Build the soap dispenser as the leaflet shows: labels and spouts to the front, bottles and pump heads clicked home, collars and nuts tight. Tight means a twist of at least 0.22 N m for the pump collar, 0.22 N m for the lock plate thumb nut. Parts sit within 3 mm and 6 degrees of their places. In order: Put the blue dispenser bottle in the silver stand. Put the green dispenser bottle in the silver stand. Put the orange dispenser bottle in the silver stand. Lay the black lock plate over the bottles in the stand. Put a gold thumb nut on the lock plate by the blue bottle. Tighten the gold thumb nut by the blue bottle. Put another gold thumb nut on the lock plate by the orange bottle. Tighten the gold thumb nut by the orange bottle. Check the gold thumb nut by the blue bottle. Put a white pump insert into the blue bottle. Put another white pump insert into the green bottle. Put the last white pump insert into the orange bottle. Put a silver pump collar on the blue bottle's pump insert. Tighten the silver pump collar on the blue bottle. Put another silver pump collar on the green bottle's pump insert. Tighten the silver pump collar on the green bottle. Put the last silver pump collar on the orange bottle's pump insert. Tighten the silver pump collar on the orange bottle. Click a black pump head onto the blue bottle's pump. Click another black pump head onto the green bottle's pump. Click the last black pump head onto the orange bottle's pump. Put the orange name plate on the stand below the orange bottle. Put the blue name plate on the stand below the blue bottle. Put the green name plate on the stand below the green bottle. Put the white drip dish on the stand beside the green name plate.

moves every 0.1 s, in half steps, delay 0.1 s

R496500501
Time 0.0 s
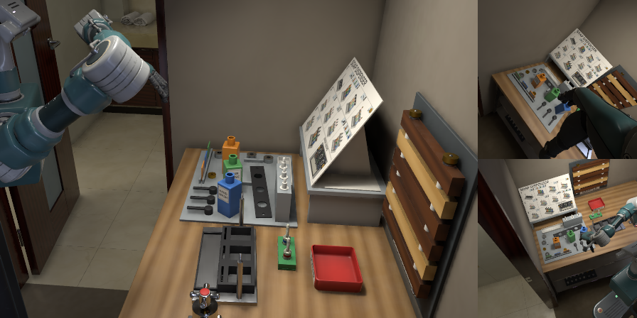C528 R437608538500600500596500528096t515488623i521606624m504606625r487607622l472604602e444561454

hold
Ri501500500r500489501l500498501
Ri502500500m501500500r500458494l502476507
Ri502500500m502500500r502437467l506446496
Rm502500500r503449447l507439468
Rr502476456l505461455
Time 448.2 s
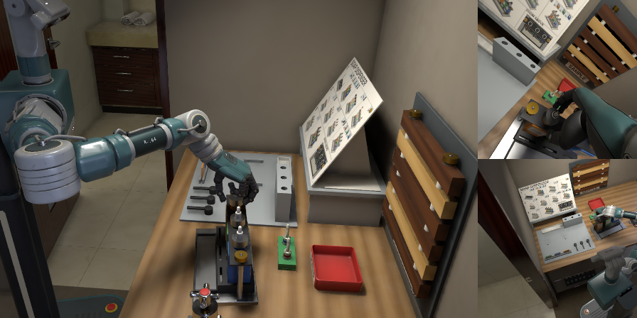C528 R502650479499600500600501508041t515519624i524576625m506574625r490540566l479539560e418598420

R497498499499418498500
R497500499500416500500i499498500
R498498501500416500500e523512510
R498498501500412500500i499497500e537518518
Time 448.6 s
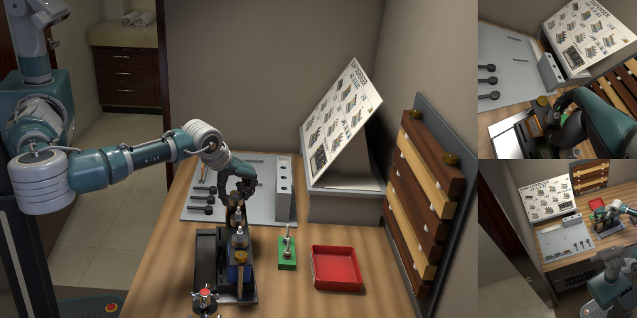C528 R502650479499600499576501565042t515519624i524577625m506575625r490540566l479539560e416602418

R496500500500404500500i500496500
R496500501500396500500t500504500i500499500
R496500501500390500500i501500500m500499500
R496498501502410499500m500499500
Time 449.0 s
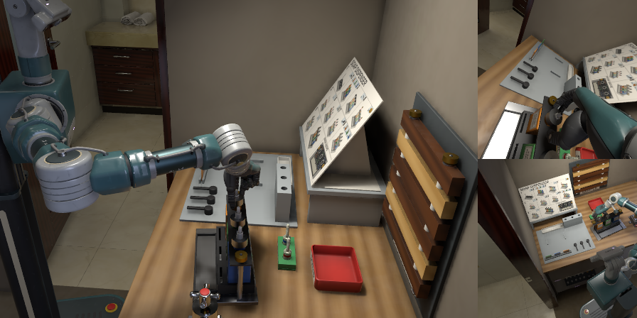C528 R503650479499600499515501599041t515520624i523576626m506576625r490540566l479539560e427604424

R496498501502452499500t500503501m500499500
Rt500503501
Rt500503500i499500500
R498498501498522501500i499497499m500498499
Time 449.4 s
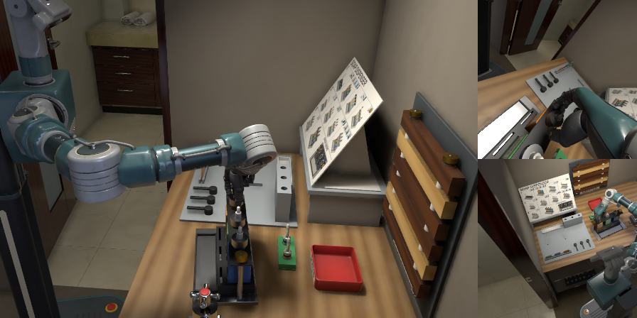C528 R503650479499600500474499596037t515524625i524576626m506576626r490540566l479539560e436604431

R499500503498566501500t501508498i499494499m500494499r500501498l500500499
R496500500497598499500t502515496i499491499m500490498r500500497l500500497e427500444
R495498498499606498500t502520493i499489498m500488496r500500497
R496498501502602499500t502517494r500500497l501500497
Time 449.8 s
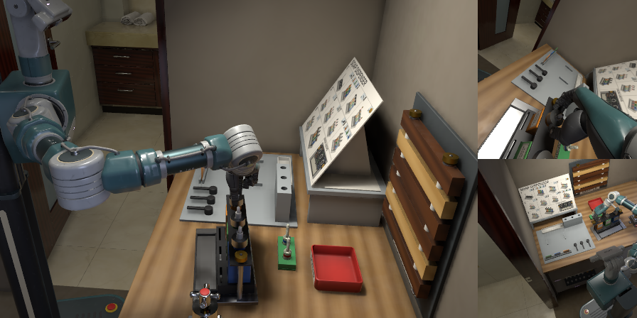C528 R503650480499600499515502599030t515529624i523573625m506575625r490540565l479539559e427604424

R499500503502596499500t501517495i499488498m500486496r500500497l501501497
R498500501499590498500r500500497
R500500500499588498500r500500497l500500498
R500500500499588498500t501517494m499487496r500500497l500500498e492490497
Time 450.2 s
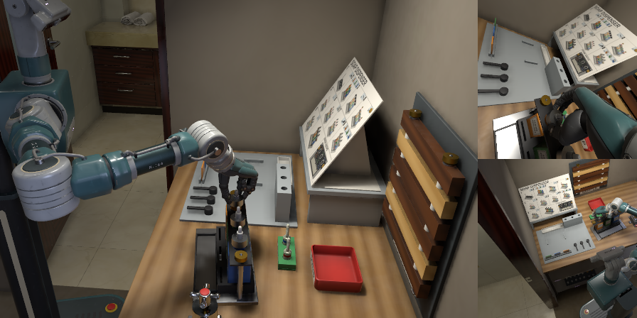C528 R502650480498600499581502559027t516531623i524572625m507574625r490540560l479540555e416605418

R499500498499588498500
R499500498499592498500
R499500496500598500500t499516495i498490498m500490497r500501499l500500499
R499500496498604501500t499507498i499496499m500496499
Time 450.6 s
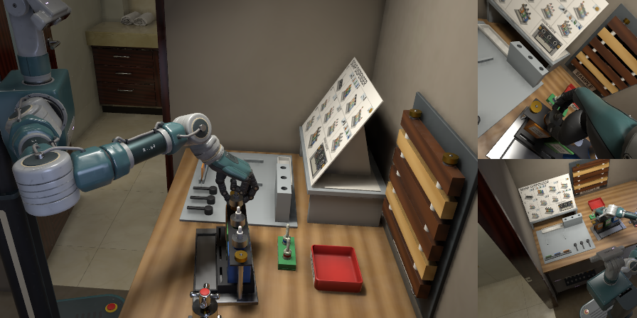C528 R502650481499600500600501506027t518530623i524572626m506573625r491540558l479540553e419603419

R499500496497608499500t499500500i500501500m500501500r500500501l500500501e570464555
R499500496497580499500t499499500m500502500r500499501l500500501
R498500494497536499500t499500500i500502500m500503500
R497500497498510501500t499500500i500502500m500503500
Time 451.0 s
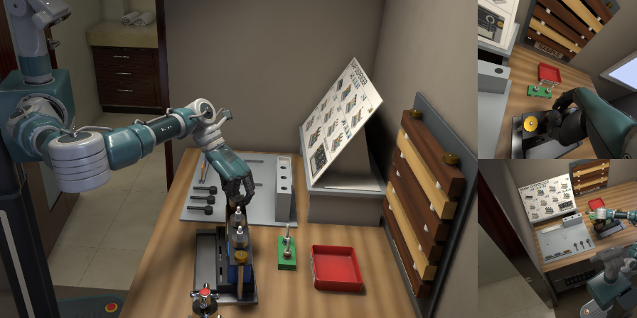C528 R503650480500600500580500440032t518527624i525573626m506573625r491540559l479540553e431597428

R497500499498500501500t499499499i500504500m500504500
R499500503498466501500t499500499i500501500m500501500
R499500503500422500500m500499500
R496498500500400500500
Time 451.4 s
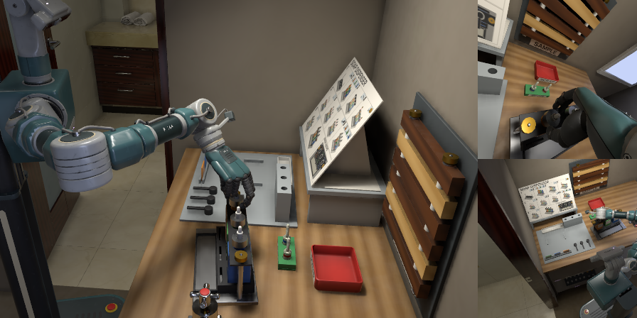C528 R503651480499600500583501445038t517524624i525576626m506577625r491540559l478540553e430597427

R496496500501398497500m500498500
R498496501501402497500t499498500r500500501l500500501e450518470
R499498503501408497500t499497501r500500502l500500502
R499498503501412497500
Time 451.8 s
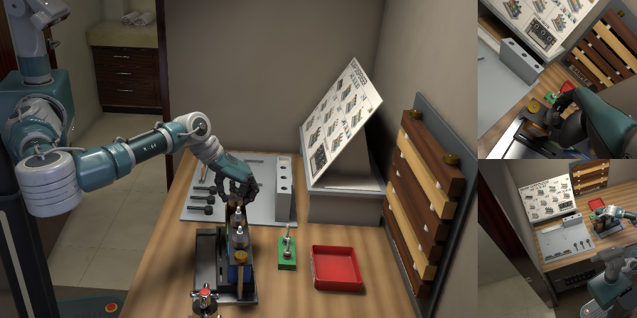C528 R502651479498600499597502523036t517524623i525576626m506575625r491540559l478540554e416604418

R498498501501414497500
R498496501502414499500
R498498501500410500500
R498498501499402498500i499498500
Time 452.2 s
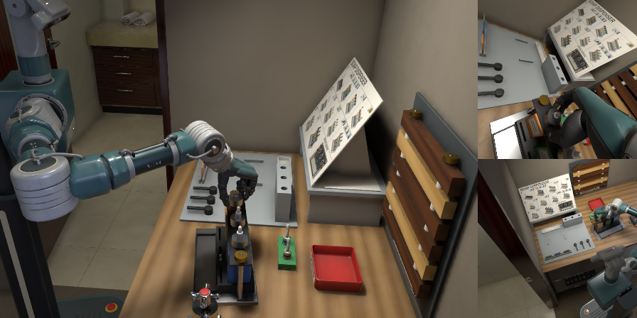C528 R502651480499600500570501571039t516522624i525576626m506575625r491540561l478540555e417605418

R496498501499394498500t499503500i499498500r499501505l501499505
R496498501500390500500t499505500i499498500
R497500503502398499500
R497498503502438499500t500501500l500500501
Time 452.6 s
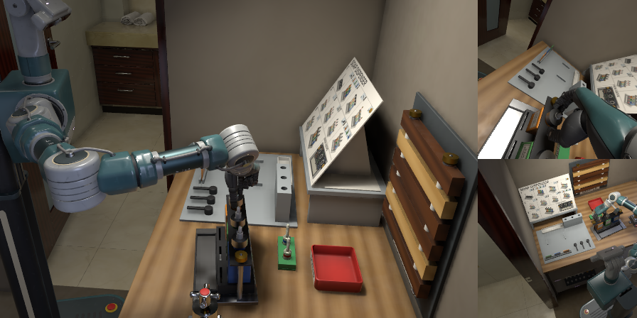C528 R503650479499600499501501600037t515524624i524576626m506576626r490540565l479539559e430605426

Rt500504499i500496499m500496499l500500499
Rt501513497i499491499m500492498r500500497l500500497
R496500500498510501500t502520494i499488498m500489497l501500497
R498500501498550501500t502519494i499490498m500489497r500500497
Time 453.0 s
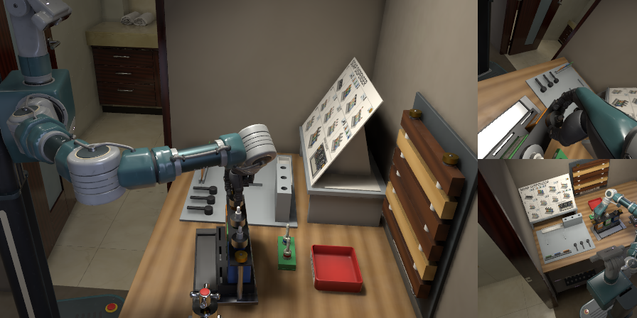C528 R503650480499600500474500597029t515528624i523572625m506574625r490540565l479539559e436605431

R498500501498590501500t502519494i499490498m500487497r500500497l501501497
R496500500499606498500t502517495i499491498m500488497e424500445
R496502500499606498500t502519494i499490498m499487496r500500497
R497502499502598499500r500501497l500500498
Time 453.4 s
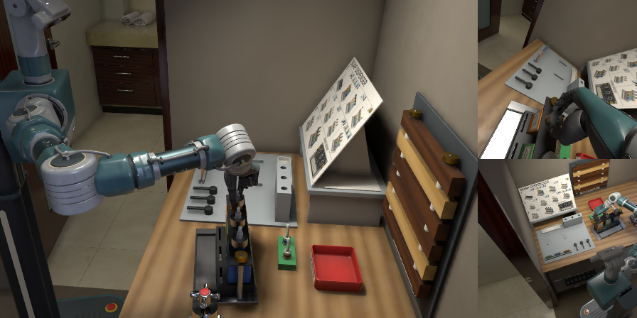C528 R502650480499600499537501593027t515530624i524570625m507573625r490540561l479540555e421605421

R499502498502592499500l500500498
R499502498500590500500t501518494r500501497l500500498
R499502498497588499500
R499502496497588499500i498489497r500501498l500501499e506490504
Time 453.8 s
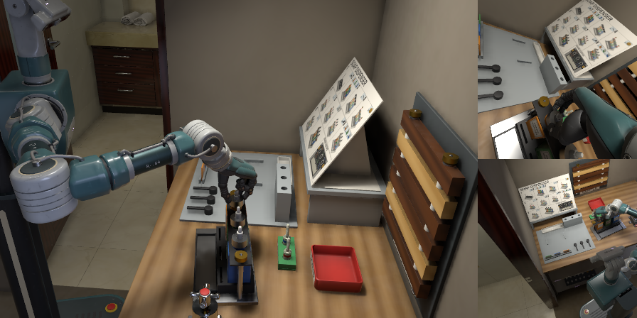C528 R502650480499600501583501556026t517531624i524571625m506573625r490541558l479540553e416606418

R499502496498592501500
R499502496498596501500
R499502496498602501500t499510497i499494499m500494498e554472535
R499504496498608501500t499501500i500499500m501500500
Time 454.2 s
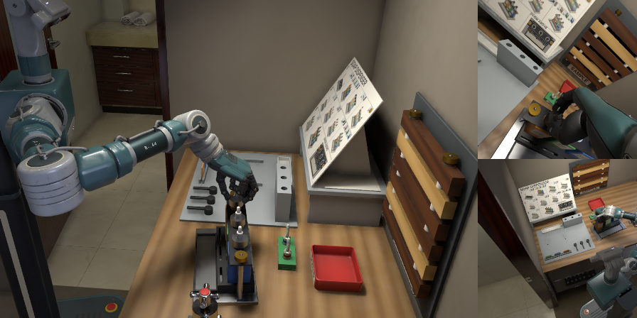C528 R502650481499600501600501493026t518530624i524571625m506572625r490542556l478541552e420603420

R498502494497592499500t499500500i500501500m500502500l500499500
R496502495497550499500t499500500i500502500m500503500
R496502495498516501500t499500499i500502500m499503500
Rt499500499i500503500m500503500
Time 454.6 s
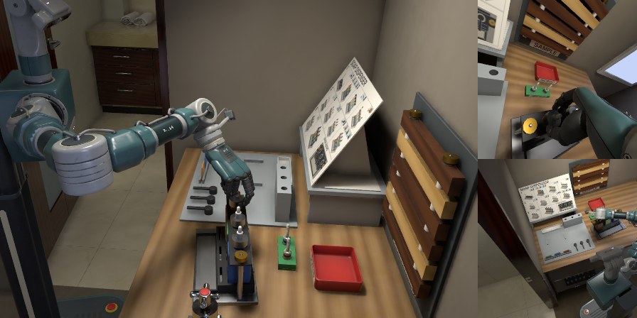C528 R503650480500600500578500438032t519526624i525572625m506574625r490542556l478540552e431599428

R498500501t498499499i500504500m500503500
Ri500502500m500501500
R499498503500480500500t498500500m500498500
R498498501500436500500t498501500i500499500
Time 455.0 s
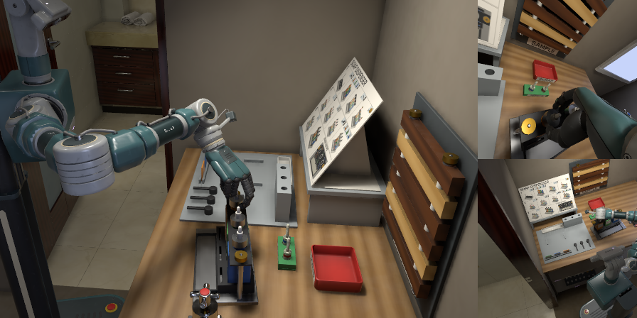C528 R503651480499600500579500438038t518524624i525576625m506577625r490542556l478540552e431599428

R495498498499402498500e431526449
R495498498499394498500t500501500
R496498501499398498500t500498500r500499502l501500501
R499498503501406497500t500496500r500500503l500500503
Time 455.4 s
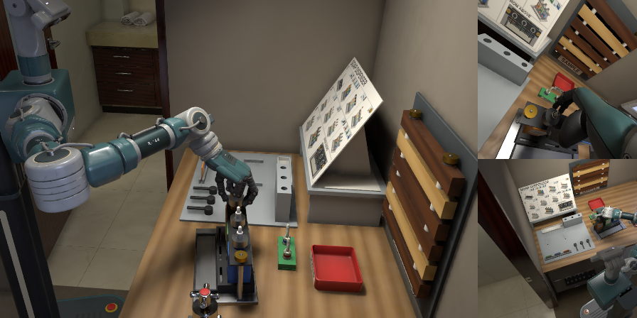C528 R502651479499600499600501502036t517525624i525576625m506575625r490542556l478540552e418604419

R499498503502410499500i499499500
R499496503502412499500r500500502l500500502
R498498501502414499500r500499501e511496507
R498498501501412497500
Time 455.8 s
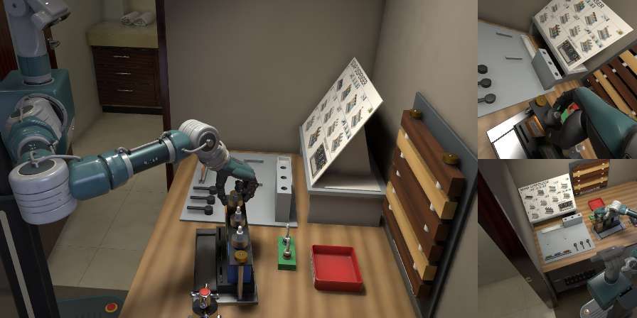C528 R502651480498600499582502557040t516521624i524576626m506575625r490542559l478540554e416606418

R498498501499404498500i500498499l501500500e543504524
R496500501500396500500t499501501i500498500r500499506l501499505
R497498503500390500500t499503501i500499500m501500500
R497498503500394500500m501500500
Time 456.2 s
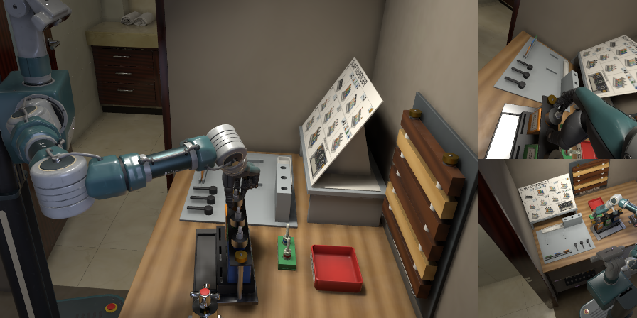C528 R503651479499600499526501597040t516521624i524577625m506575625r490540561l479540556e425606423

R496498501502430499500t499505500
R496498501500472500500t499505500i500501500
Rt500505499i500496500m500497500
R496500501499506498500t501512497i499492499m499493499r500501498l500500498
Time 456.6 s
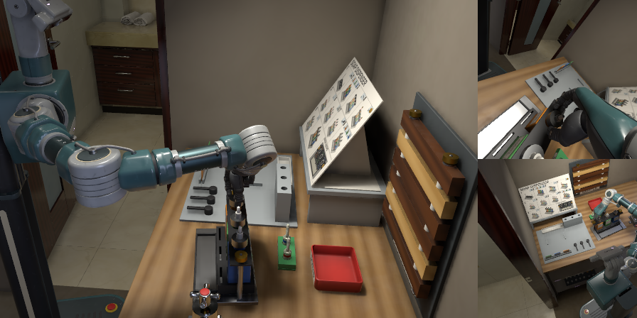C528 R503651480499600500474500596035t515527625i524576626m507576625r490540566l479539560e436606431

R498500501500542500500t500501500i500496500m499500500r500500501l501500500
R498500501498584501500t500497500i500495500m500501500r500500501e439502451
R496500500498604501500t501504499i500498500m500496499r500500501
R496500501499606498500t501513496i499493498m500490498r500500497l500500498
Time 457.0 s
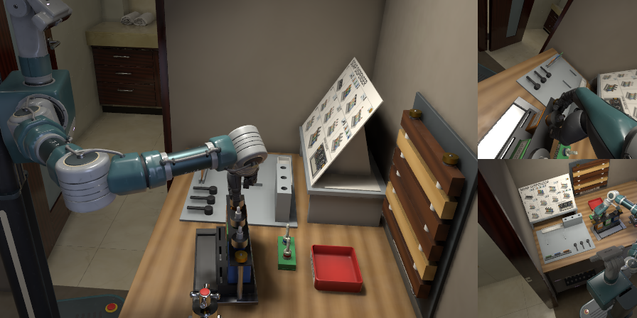C528 R503651480499600499504501600031t515528624i524572626m506577625r490540566l479539559e429606426

R500500500501600497500t502521493i498489497m500486496
R499500498501594497500r500500497l500500497
R501500497500590500500r500500497l501500497e471496485
R500498496500588500500t500516495
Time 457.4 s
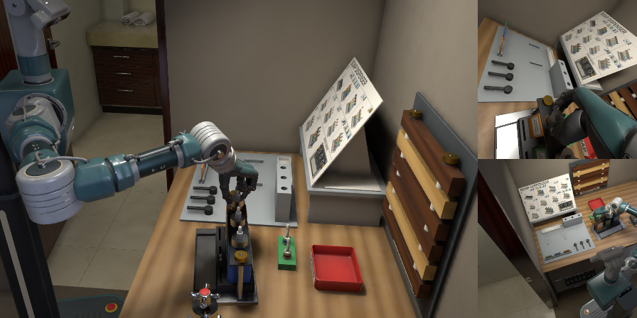C528 R502651481499600500576501565026t517533623i524571625m507576625r490540563l479539557e417607418

R500498496499588498500r500500497l501501498
R500500494499592498500r500500497l500500498
R500500494499598498500e536484523
R500500494497606499500t498510497i499494499m500493499r500500499l500500499
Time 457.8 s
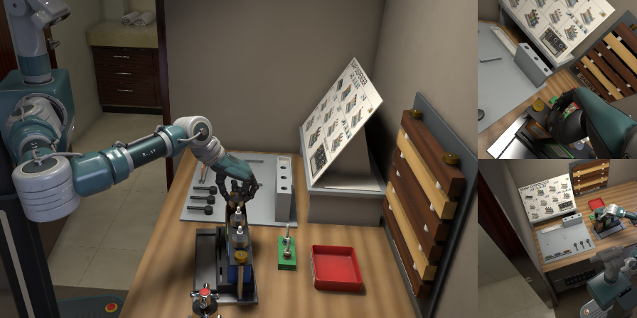C528 R502651481499600501600501506026t519532623i525571625m506574625r491540559l479539554e420605420

R500500494498612501500t499502500i500499500m500499500r500500501l500500501e570470550
R499500492498596501500t499500500i500501500m500501500
R497500493496554500500t499499500i499502500m500502500
Rt499500499i499502500m500504500
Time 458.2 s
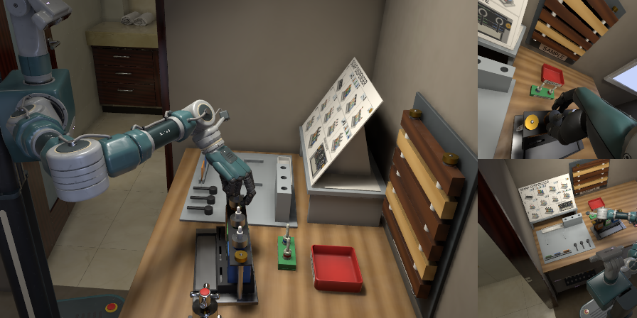C528 R503651481499600501583501444029t520528624i525572625m507574625r491540560l479539554e430600427

R497500497498504501500t498501499i500502500m500504500
R497500499500484500500t498501499i500503500
R498500501500440500500i500501500m500499500
R498500501500406500500t498502499
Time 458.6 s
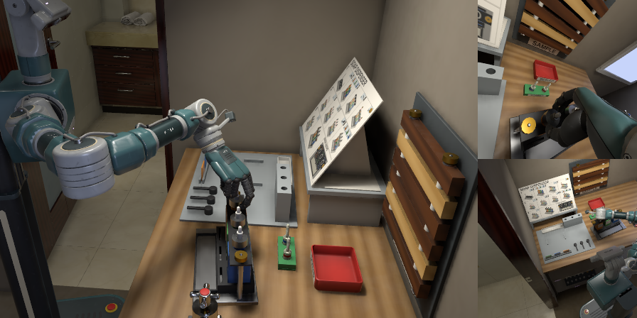C528 R502651480499600500580501441036t520525624i525575625m507578625r491540560l479539554e431600427

R496498500499394498500t498502499m500496500
R496496501499396498500e442516464
R498496501501404497500i500499500
R501496502501410497500t500500501
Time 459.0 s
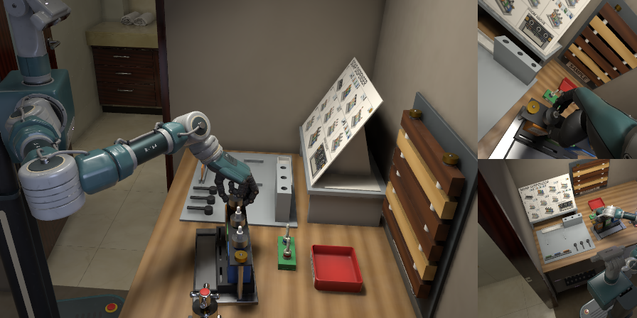C528 R502651479498600499600502509033t518527623i525576626m507575625r491540560l479539554e418605419

R498498501501412497500t501499501
R499498503501412497500i500497499
R498498501502412499500
R498498501500408500500i500497499
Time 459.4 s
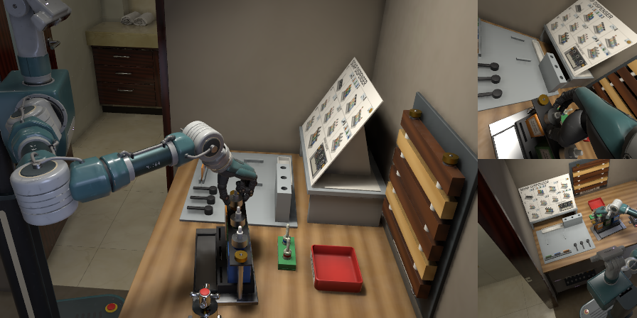C528 R503651480499600499567501574034t519527624i525576625m507574625r491540560l479539554e419607419

R498498501499402498500t496497501i499499500r499500505l500500504
R496498501499394498500i499500500r499500506l500500505
R494498502500390500500t498504499i499497500m500496499r499501504l500500504
R497498503502420499500t500514496i499493499m500492498r500501499l500501499
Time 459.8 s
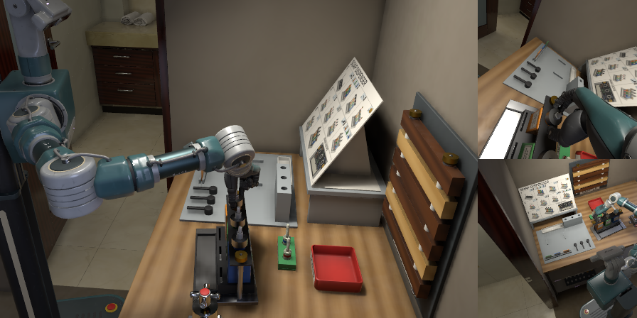C528 R503651479499600499509501600037t516524624i524576625m506575625r490540564l479539558e428607425

R496498501500466500500t502522493i499489498m500488496r500500497l501500497
Rt501517495m500490497r500500497l501501497
Rt501515496r500500497l501501498
R496500500500532500500t501516495i499491499m500488497r500500497l500500498
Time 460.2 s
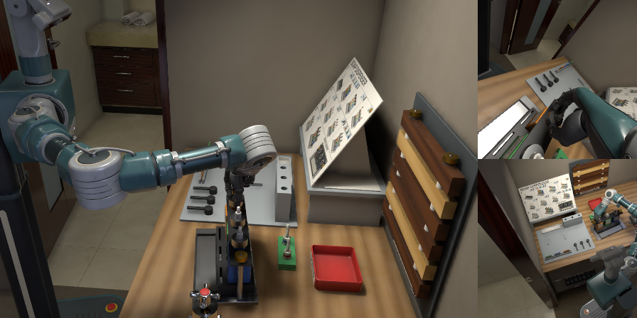C528 R503651480499600500474500597028t516530623i524572625m506573625r490540563l479540556e436607431

R496500500498578501500t501517495r500500497l500500498
R496500500500604500500t501518494m500487496r500501497l500500498e426496445
R496500500500608500500r500501497l500501498
R496500501500602500500
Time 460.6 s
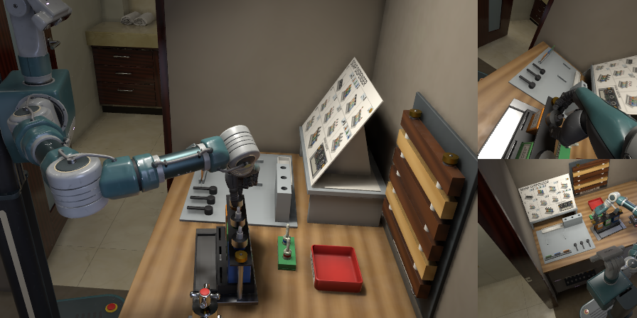C528 R503651480499600499520501598027t515530623i524572625m506574625r490540559l479540554e426607423

R498500501499594498500
R497500499499590498500t503517495i498491498r500501499l500501498
R497500499501588497500
R497500499501588497500
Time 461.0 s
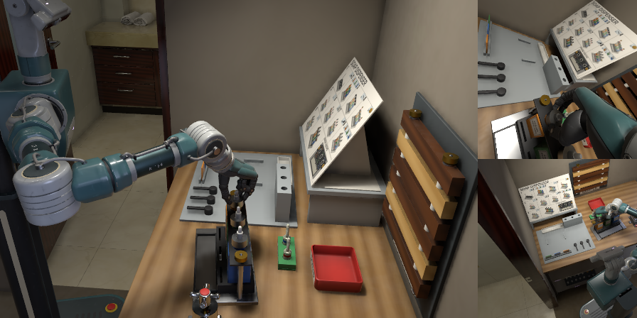C528 R502651480499600499583502555027t516530623i524572625m507573625r490542557l478541551e416608418

R497500499500590500500m499487496r500501499
R497500499498598501500e536482521
R497500499498604501500t499512496i499492498m499491497
R499500498499608498500t499504499i500498499m500498499
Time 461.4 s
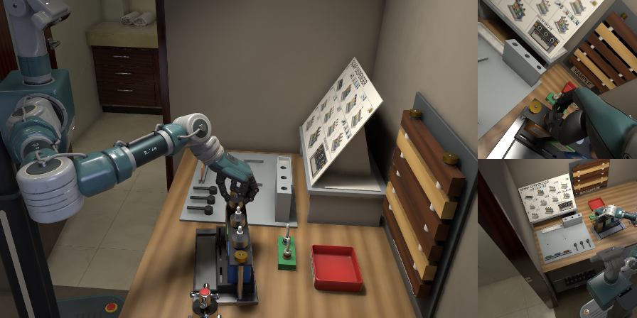C528 R502651480498600500599502490027t519530623i524573625m506572625r490543556l478542551e423604422

R499500496499602498500t499500500i500501500m501501500r500499501e566476550
R497500497497564499500t499500500i500502500m501503500
R497500499497524499500t499500499i500502500m500504500
Rt499500499i500503500m500504500
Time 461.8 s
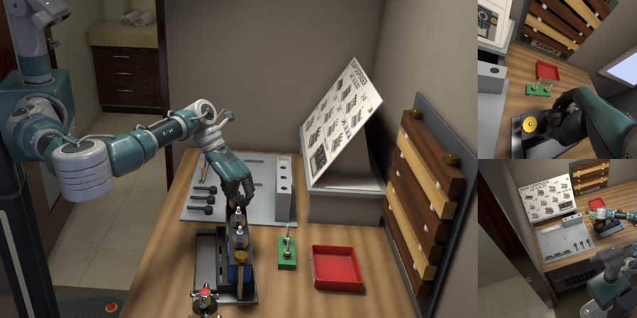C528 R502651480499600500578501438032t519527624i525574625m507574625r490542557l478542551e432601428

Rt499500499
R499498503499490498500i500500501m500500501
R499498503500450500500t499501500i500499500m500498500
R498498501500410500500t499501500m500498500
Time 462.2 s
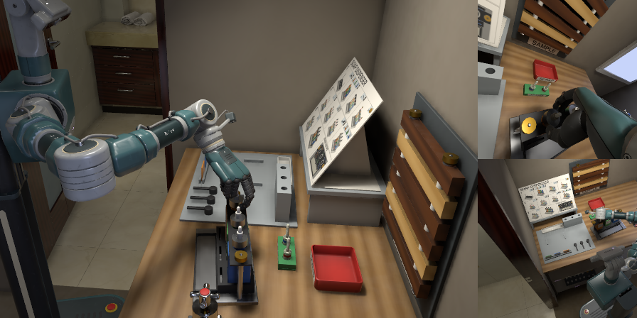C528 R502651480499600500582500443036t519525623i525576626m507577625r490542557l478542551e429602426

R497498497499394498500t499501500
R496498500501396497500
R497498503501402497500
R499496503501408497500
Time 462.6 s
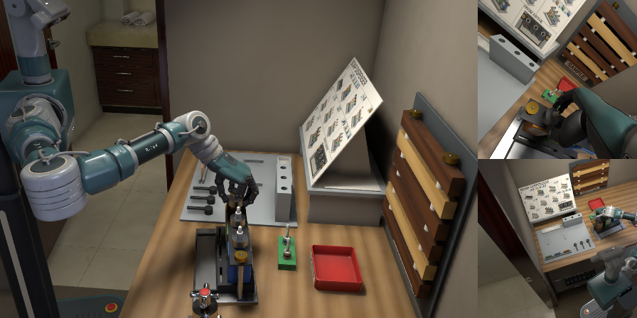C528 R502652479498600499600502505035t518526623i525576625m507575625r490542557l478542551e419606419

R499496503502412499500e490500495
R499498503502414499500i499498500
R498498501501414497500
R498498501499408498500i499498500
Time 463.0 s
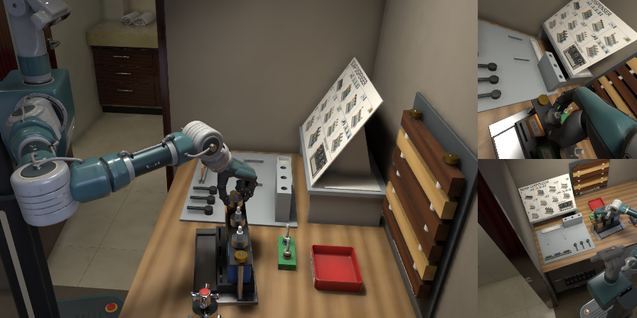C528 R502651480499600499570501572035t518526623i524576625m507575625r490542557l478542551e418607419

R498498501500402500500i500497500
R497498503500396500500t497500501i500499500r500499509l501497509
R496498501500392500500
R496498501502414499500t498501501
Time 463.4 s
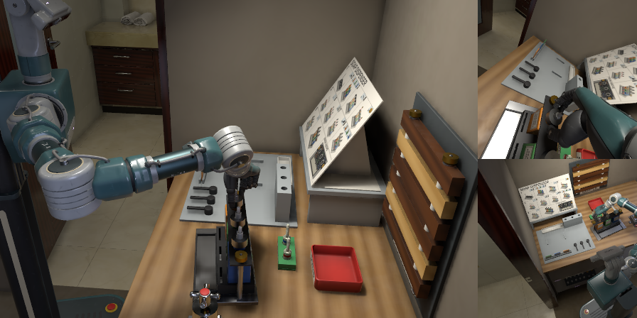C528 R503651480499600499503501600035t516526624i524576626m507576625r490540561l479539555e432608428

R496500501502456499500t499500500i500498500
R496498501t501508498i499494499m499495499r500500499l500501499
Rt501515496i499490498m499491498r500500497l501500497
R498498501498526501500l501500497
